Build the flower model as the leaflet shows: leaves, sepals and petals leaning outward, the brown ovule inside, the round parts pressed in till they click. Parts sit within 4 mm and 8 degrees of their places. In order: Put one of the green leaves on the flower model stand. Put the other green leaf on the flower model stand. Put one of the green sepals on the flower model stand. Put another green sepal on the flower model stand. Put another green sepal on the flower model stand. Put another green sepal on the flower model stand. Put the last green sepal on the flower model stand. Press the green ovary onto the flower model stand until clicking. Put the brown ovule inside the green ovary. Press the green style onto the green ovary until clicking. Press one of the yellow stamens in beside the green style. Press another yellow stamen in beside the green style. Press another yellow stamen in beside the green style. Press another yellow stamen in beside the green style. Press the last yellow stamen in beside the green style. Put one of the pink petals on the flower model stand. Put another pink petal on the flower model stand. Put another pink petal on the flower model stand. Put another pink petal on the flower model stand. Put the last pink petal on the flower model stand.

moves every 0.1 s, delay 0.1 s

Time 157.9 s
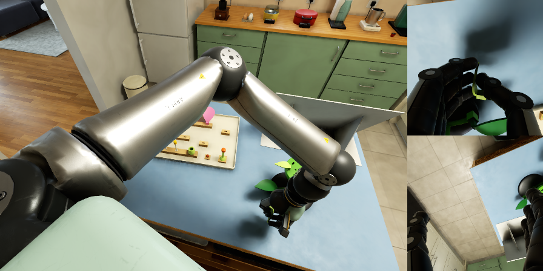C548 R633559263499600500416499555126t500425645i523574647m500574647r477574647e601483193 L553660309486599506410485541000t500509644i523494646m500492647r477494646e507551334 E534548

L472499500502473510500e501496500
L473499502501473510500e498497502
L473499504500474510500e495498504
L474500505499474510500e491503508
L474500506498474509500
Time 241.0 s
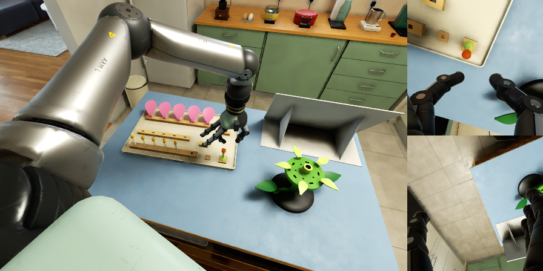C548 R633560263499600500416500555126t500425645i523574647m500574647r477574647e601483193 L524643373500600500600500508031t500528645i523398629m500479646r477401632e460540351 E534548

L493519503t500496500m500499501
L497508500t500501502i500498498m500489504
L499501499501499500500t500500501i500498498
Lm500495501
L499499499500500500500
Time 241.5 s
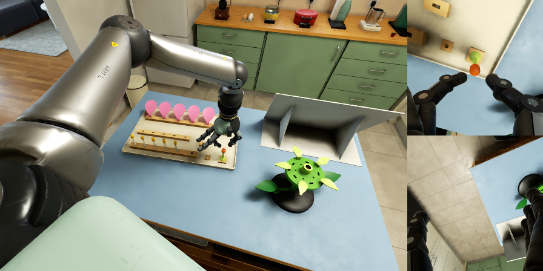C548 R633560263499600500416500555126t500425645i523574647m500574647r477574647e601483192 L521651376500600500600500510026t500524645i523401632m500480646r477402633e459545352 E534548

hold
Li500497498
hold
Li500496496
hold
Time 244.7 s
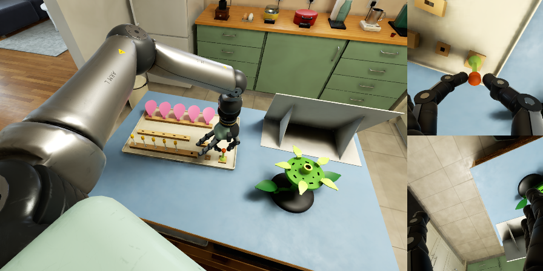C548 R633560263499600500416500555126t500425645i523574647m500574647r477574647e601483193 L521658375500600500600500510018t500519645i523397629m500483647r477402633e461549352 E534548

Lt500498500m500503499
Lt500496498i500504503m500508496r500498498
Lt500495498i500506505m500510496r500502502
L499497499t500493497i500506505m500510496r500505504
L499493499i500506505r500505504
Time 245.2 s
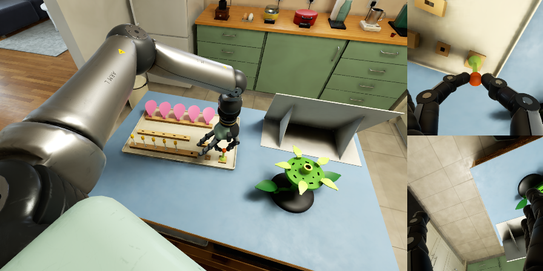C548 R633560263499600500416500555126t500425645i523574647m500574647r477574647e601483193 L521658375500600500600500510013t500517645i523402632m500486646r477404635e461549352 E534548

L499489499i500506505m500510497r500505504
L499488499i500507505r500504503e502491499
L499491499i500507504m500511496r500503502
Li500507504
Lt500493498i500507504
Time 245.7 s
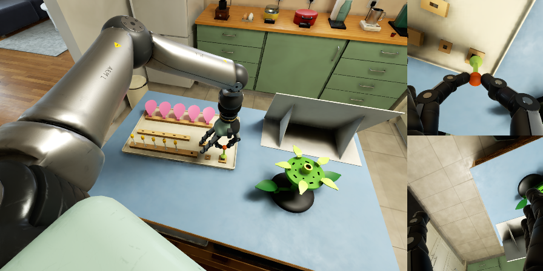C548 R633559263499600500416500555126t500425645i523574647m500574647r477574647e601483193 L521653376500600500600500510013t500516644i523412640m500486646r477410640e460545352 E534548

Li500507504r500501501
L499498499i500507504r500502501
L501486499
L504471497i500504502r500500499
L512458492500502500500
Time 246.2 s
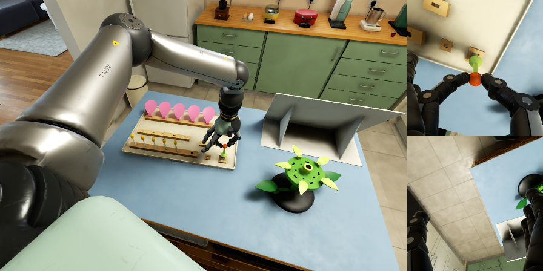C548 R633559263499600500416500555126t500425645i523574647m500574647r477574647e601483192 L522649375500600500600500510013t500516645i523421645m500486646r477416643e460544352 E534548

L521452486500504500500
L533452479500505500500
L541458473500506501500
L547465471500507501500
L550470469499507501500e548478481
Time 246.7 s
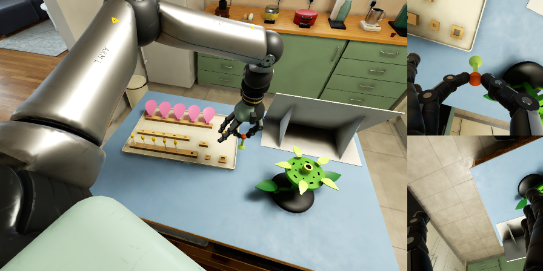C548 R633559263499600500416500555126t500425645i523574647m500574647r477574647e601483193 L538626365500600501600500501012t500516645i523422645m500486646r477416643e468532349 E534548

L551475468499507501500e552478476
L552479468500508500500e551486474
L552482467500508500500
L552484467500508500500
L547488470500507500500
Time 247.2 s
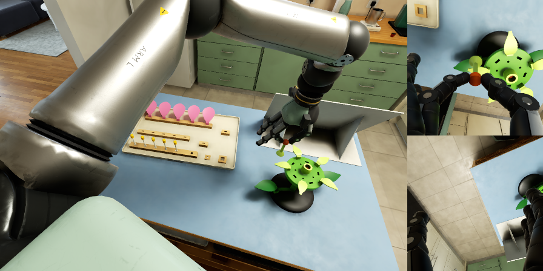C548 R633560263499600500416500555126t500425645i523574647m500574647r477574647e601483193 L566614348498600500599502487012t500516645i523422645m500486646r477416643e494523336 E534548

L539493474500506500500
L527501482500504499500
L514508490500502499500
L504507496
hold
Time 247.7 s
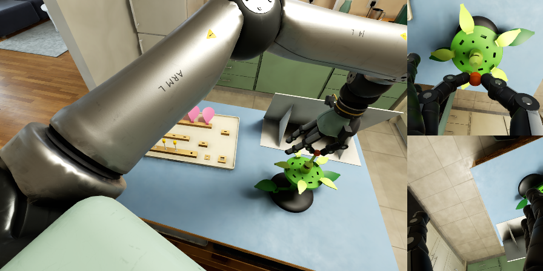C548 R633560263499600500416499555126t500425645i523574647m500574647r477574647e600483193 L582614338498600500598502479012t500516645i523422645m500486646r477416643e511525323 E534548

hold
hold
hold
hold
hold
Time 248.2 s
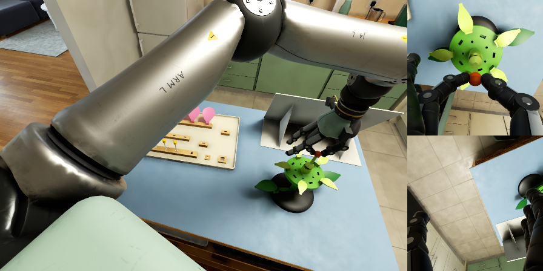C548 R633560263499600500416500555126t500425645i523574647m500574647r477574647e601483193 L583615338498600500598502479012t500516645i523422645m500486646r477416643e512526323 E534548

L497499500
hold
hold
hold
hold
L498501499
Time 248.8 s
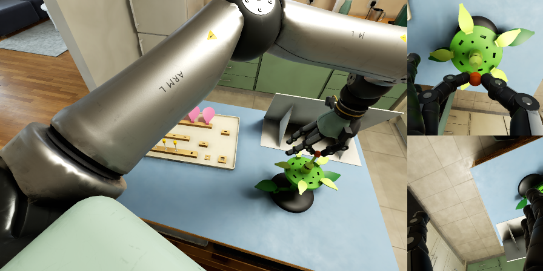C548 R633560263499600500416500555126t500425645i523574647m500574647r477574647e601483193 L583614338498600500598502479012t500516645i523422645m500486646r477416643e512526323 E534548

L498504500
L498504500
L499503500
L499502499
L498502499
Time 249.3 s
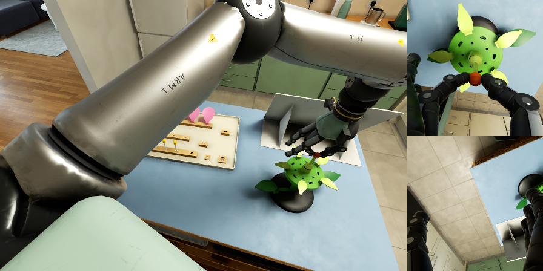C548 R633560263499600500416500555126t500425645i523574647m500574647r477574647e601483193 L583616338498600500598502479013t500516645i523422645m500486646r477416643e512527323 E534548

L498502499
L498502499
hold
hold
L498501499t500492497i500500499m500513495
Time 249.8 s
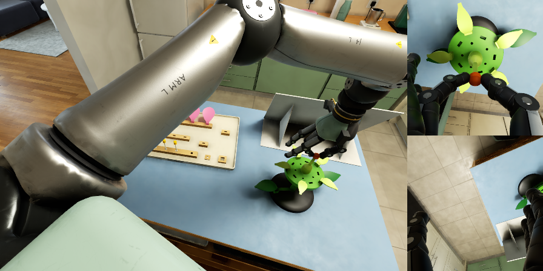C548 R633560263499600500416500555126t500425645i523574647m500574647r477574647e601483193 L583617338498600500598502479012t500516645i523422645m500486646r477416643e512527323 E534548

L498502499t500488495m500518492
L498503499m500519492
L498505499i500499500
hold
hold
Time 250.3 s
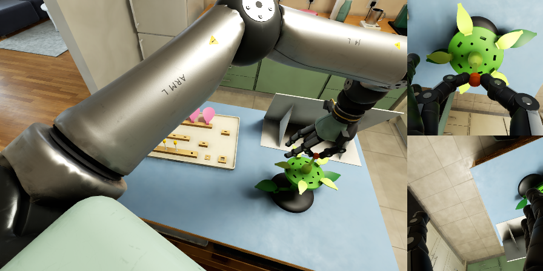C548 R633560263499600500416500555126t500425645i523574647m500574647r477574647e601483193 L583618338498600500598502479011t500515644i523422645m500486646r477416643e513528324 E534548

hold
L498503499t500492497i500501500m500514495r500495497
L498501499t500494498m500511496
L498499499t500496499m500508498
L498497499t500497499i500497499m500507498r500496497
L498497498t500497499i500494498m500506498r500496497
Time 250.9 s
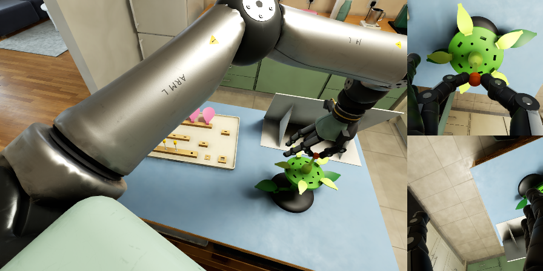C548 R633560263499600500416499555126t500425645i523574647m500574647r477574647e601483193 L583617338498600500598502479013t500516644i523423645m500485647r477412641e512527323 E534548

Lt500498499i500492496m500505498r500495496
Li500492496m500505499r500493495
Lt500498500i500493496m500504499r500492494
Lt500499500m500503499r500496497
Li500502501m500501500r500500501
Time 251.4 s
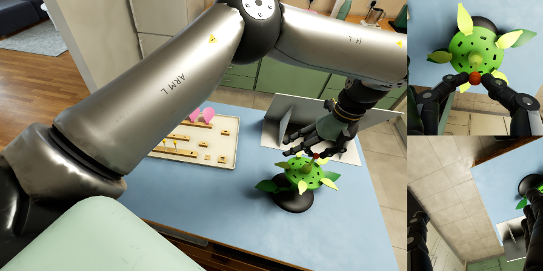C548 R633560263499600500416500555126t500425645i523574647m500574647r477574647e601483193 L583617338498600500598502479014t500517645i523412640m500485647r477409639e512527323 E534548

Lt500500499i500505503m500500499r500502502
Lt500501500
Lm500499500
Lt500502500i500501500m500499500
L498499500t500504500m500497500
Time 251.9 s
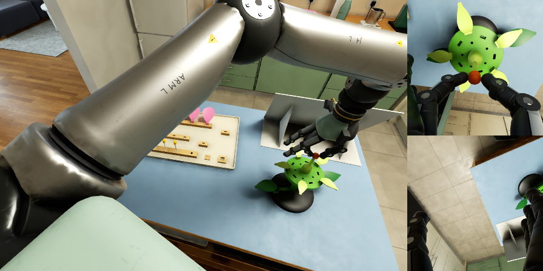C548 R633560263499600500416500555126t500425645i523574647m500574647r477574647e601483193 L583617338498600500598502479017t500518645i523416642m500483647r477412640e512527323 E534548

Lt500505500i500494496m500494500r500496497
Li500488493m500495500r500491493
Lt500503500i500488492m500498500r500489492
L498497500i500489492r500490493
L497485500i500493494r500494495
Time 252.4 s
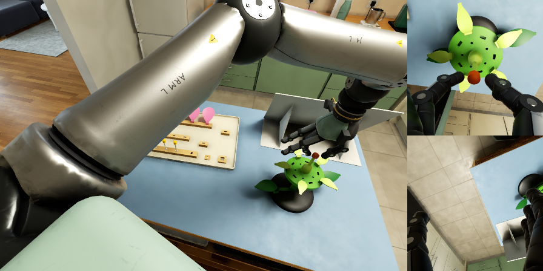C548 R633560263499600500416499555126t500425645i523574647m500574647r477574647e601483193 L583617338498600500598502479027t500523645i523405635m500478647r477402633e512527323 E534548

L492474501501499500500i500495496e496482495
L473474508501494500500i500497497r500498498e477475509
L453483515500488500500t500498500m500503499e459480526
L440494521499485500500m500504499
L435503523499484500500i500500499r500499499
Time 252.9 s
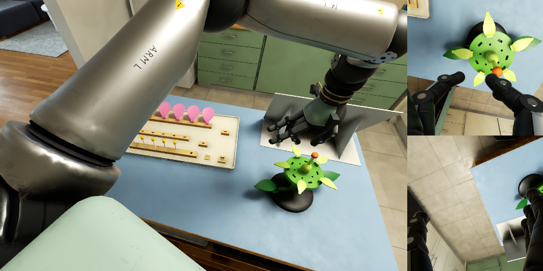C548 R633560263499600500417499555126t500425645i523574647m500574647r477574647e600483193 L569607343498600501600502491026t500523645i523400632m500479647r477400632e501518329 E534548

L435509522500483500500i500497497m500501500r500497497
L437511520500483500500i500498498r500496496
L438512519500484500500r500496496
L438513519500484501500
L438515520500484501500i500498498e448509510
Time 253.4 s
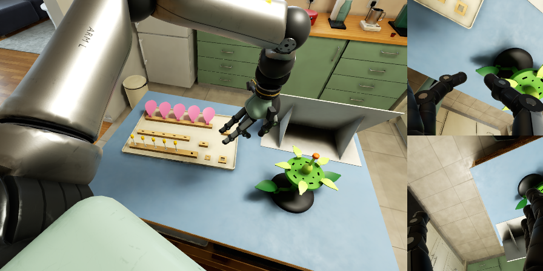C548 R633560263499600500416499555126t500425645i523574647m500574647r477574647e601483193 L536613354499600500598501522023t500521645i523403634m500481646r477401632e469519344 E534548

L438516521500484500500e448510506
L438516521500484500500e449513503
L437516521500484500500e450516500
L439516520500484500500e450515496
L439517520500484500500
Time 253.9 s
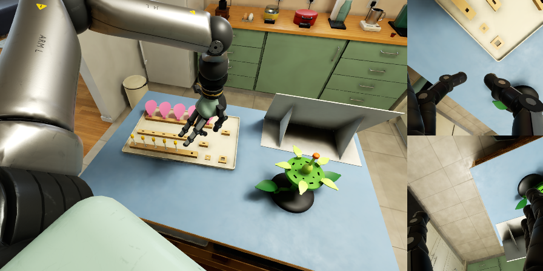C548 R633560263499600500416500555126t500425645i523574647m500574647r477574647e602483193 L503622366500600499586501550023t500521645i523405635m500481646r477401632e439526347 E534548

L439518520500484501500i500495496
L439518520500484501500
L440518519501485500500
L439519519501485500500i500496496e464516485
L440519519501484501500i500497497
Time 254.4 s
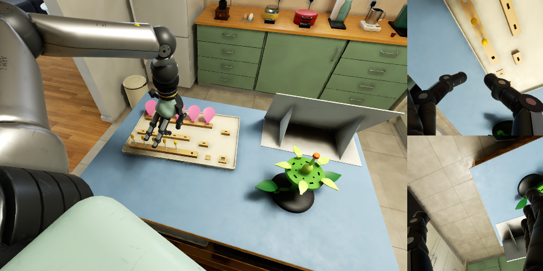C548 R634559263499600500416500555126t500425645i523574647m500574647r477574647e602483193 L470632378500600499568500573023t500521645i523400632m500481646r477401632e413536341 E534548

L441519520501484501500i500497497
L441520519500484501500i500497498
L442519519501485500500
L448518517501486500500i500497497e487519492
L455517515501488501500
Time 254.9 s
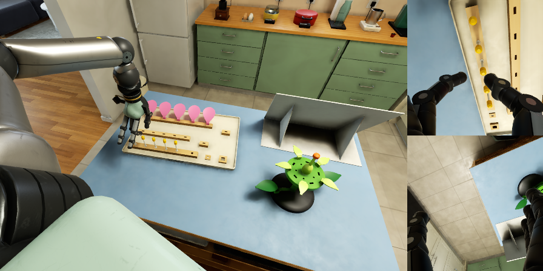C548 R634560263499600500416500555126t500425645i523574647m500574647r477574647e602483193 L438643389501600499543500590023t500521645i523399631m500481646r477401632e399545333 E534548

L465514510501491501500
L477511507501494500500
L489505503501497500500
L497501500
hold
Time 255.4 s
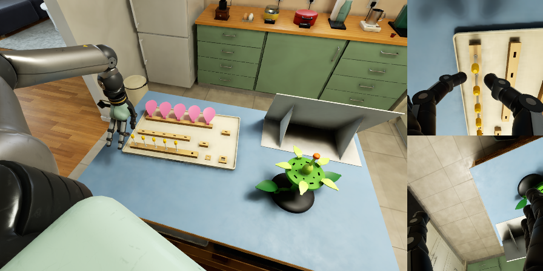C548 R634560263499600500416500555126t500425645i523574647m500574647r477574647e602483193 L424650394501600500532500595023t500521645i523397629m500481646r477401632e396550332 E534548

hold
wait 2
L501498498
L503498498
hold
hold
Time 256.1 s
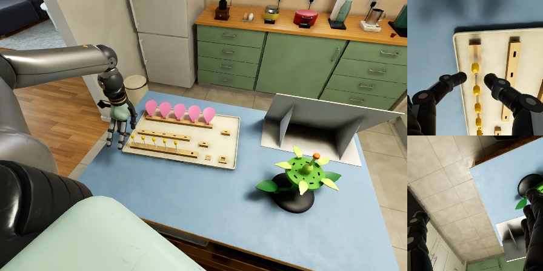C548 R634560263499600500416500555126t500425645i523574647m500574647r477574647e602483193 L425650394500600500532500595023t500521645i523397629m500481646r477401632e396550332 E534548

hold
L499506499
L499513500e505506505
L499515500e504508505
L500513499e505506503
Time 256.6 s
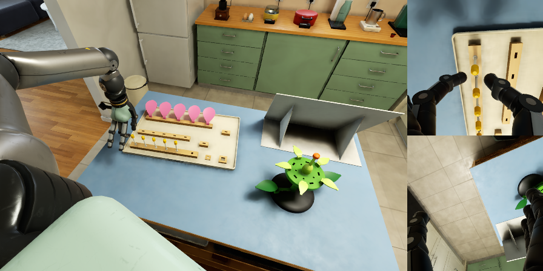C548 R634560263499600500416500555126t500425645i523574647m500574647r477574647e602483193 L424653395500600500532500595023t500521645i523397629m500481646r477401632e397551332 E534548

L500509498
L500505498
L500502498
hold
hold
